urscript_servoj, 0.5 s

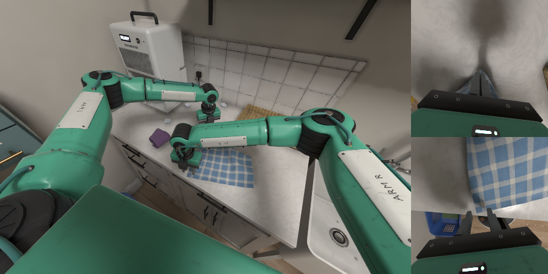R joints 90 -14 -104 90 -90 76 98, 395 217 38, 0 -1 -100, 10 -100 1, 35. L joints 93 39 -105 90 92 -76 89, 646 226 61, 1 0 -100, 63 -78 0, 2. Torso joints 699. Base. Head 22 46. Camera 131 33 575, 64 26 -72, 37 -93 0
servoj([1.5702, -0.2377, -1.8176, 1.5692, -1.5740, 1.3322, 1.7103]) # right
rq_move(174) # right
servoj([1.6260, 0.6805, -1.8377, 1.5635, 1.6057, -1.3337, 1.5513]) # left
rq_move(251) # left
set_torso([0.699])
set_base([0.000, 0.000, 0.0000])
set_head([0.3841, 0.8034])

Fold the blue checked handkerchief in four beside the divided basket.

servoj([1.5298, -0.2463, -1.8573, 1.5426, -1.6049, 1.3020, 1.7024]) # right
rq_move(200) # right
servoj([1.6255, 0.6806, -1.8377, 1.5624, 1.6061, -1.3334, 1.5489]) # left
rq_move(255) # left
set_base([0.000, 0.000, -0.0003])
set_head([0.3817, 0.8031])
